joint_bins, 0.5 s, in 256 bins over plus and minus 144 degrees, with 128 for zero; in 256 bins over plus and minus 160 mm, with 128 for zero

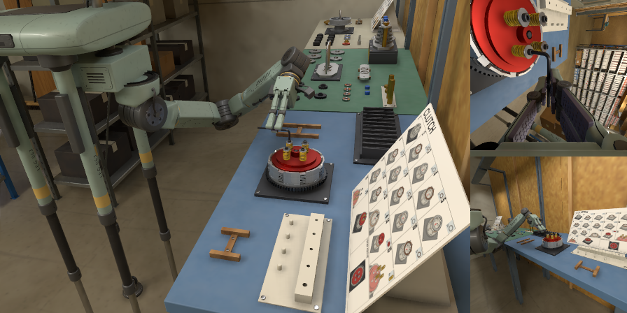R joints -70 65 53 105 52 101 -41, 623 32 155, -10 -85 -51, -4 -51 86, 5. Torso joints 617. Base. Camera 834 -919 605, -29 82 -49, 95 29 -8

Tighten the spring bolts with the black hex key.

127 128 127 131 129 125 125 0 128 128 128 128
